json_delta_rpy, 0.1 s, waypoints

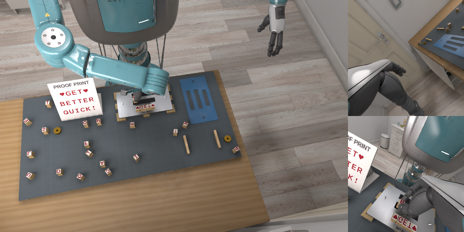R 400 -29 78, 13 -27 -95, -99 4 -14, 3, tips 15 34 124, 16 58 125, 7 44 63. L 311 482 170, 0 0 -100, -100 0 0, 96, tips 15 12 123, 21 -106 124, 4 -106 125. Base. Camera 868 -30 876, -41 14 -90, 22 97 5

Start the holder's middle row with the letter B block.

{"right": {"position": {"x": -1.0, "y": 2.1, "z": -12.0}, "rotation": {"roll": 0.2, "pitch": 0.1, "yaw": 1.7}, "grip": 0.00, "thumb": {"thumb_x": 1.1, "thumb_y": 11.5, "thumb_z": -3.6}, "index": {"index_x": 1.7, "index_y": -10.4, "index_z": -4.0}, "middle": {"middle_x": -0.1, "middle_y": 0.0, "middle_z": -0.1}}, "left": {"position": {"x": -0.6, "y": 0.5, "z": 0.4}}, "base": {"forward": -0.1, "left": 0.0, "turn_left": 0.0}}
